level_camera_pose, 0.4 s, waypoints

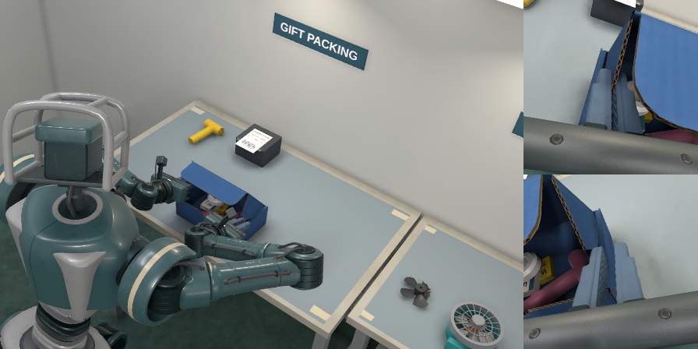R 53 1191 1178, 56 38 74, 77 7 -63, 10. L -109 1188 1346, 53 34 78, 84 -7 -54, 2. Base. Camera 1312, 6 65 76, 100 -9 0
R513798544556538574577507437010 L473797587553534578584493446002 B500500500

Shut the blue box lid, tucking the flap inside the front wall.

R528793547539551577589499455010 L473798587552536577584493446000
